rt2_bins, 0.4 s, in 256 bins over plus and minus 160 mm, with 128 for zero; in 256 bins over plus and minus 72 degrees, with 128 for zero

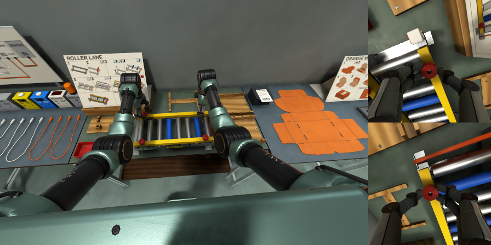R 626 -148 102, 0 0 -100, -96 27 0, 25, tips 0 -21 146, 12 22 147, -12 20 147. L 628 188 102, 0 0 -100, 91 -41 0, 26, tips 0 23 146, 12 -21 147, -12 -19 147. Base. Camera 126 -6 731, 55 -5 -83, -8 -100 0

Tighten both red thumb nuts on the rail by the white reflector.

0 128 127 127 128 128 46 243 128 146 120 128 114 123 128 116 122 127 127 128 128 128 47 245 128 106 116 128 146 120 128 146 119 128 128 128
